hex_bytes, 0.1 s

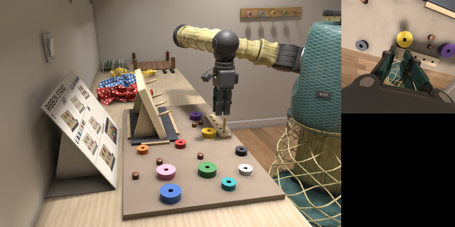R 175 351 910, -1 100 0, -16 -1 99, 22. Base. Camera 1262, -1 37 93, 100 2 0

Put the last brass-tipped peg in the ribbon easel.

801802815800800800CE9800800800
